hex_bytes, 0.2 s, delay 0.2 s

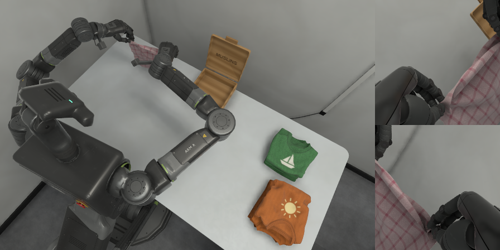R -103 829 703, 4 93 36, 10 -36 93, 0, tips 15 50 121, 25 56 126, 3 56 125, -13 49 122, -27 51 109. L -282 830 807, 29 93 21, -76 36 -55, 0, tips 16 -45 122, 22 -58 126, 4 -54 124, -12 -51 121, -28 -53 109. Base. Camera 1072, -1 91 41, 100 1 0

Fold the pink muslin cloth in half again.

84E7128837EF80B803FFF8008008008008008008008008008008008008008008008498EF88180E7F9801FFF8007DD7E97FE8197F180080080080080C80080C80C800800800800
